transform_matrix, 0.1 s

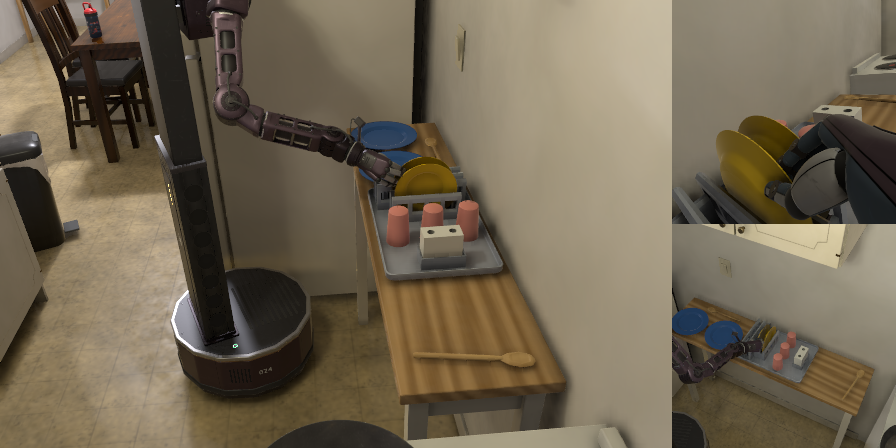R 357 -562 128, 82 -9 -56, -2 -99 13, 0, tips 14 32 103, 17 44 105, 7 41 104, -10 38 101, -23 42 92. Base. Camera -336 -1769 871, 32 78 -54, 91 -41 -4
matrix: 0.568 -0.016 0.823 0.357 0.098 -0.991 -0.086 -0.562 0.817 0.129 -0.562 0.128; gripper: 0.000; thumb: 0.014 0.032 0.103; index: 0.017 0.044 0.105; middle: 0.007 0.041 0.104; ring: -0.010 0.038 0.101; little: -0.023 0.042 0.092
base: 0.000 0.000 0.000

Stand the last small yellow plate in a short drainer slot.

matrix: 0.567 -0.017 0.823 0.358 0.095 -0.992 -0.086 -0.558 0.818 0.127 -0.561 0.127; thumb: 0.014 0.031 0.103; index: 0.018 0.045 0.105; middle: 0.007 0.042 0.104; ring: -0.010 0.039 0.101; little: -0.023 0.043 0.092
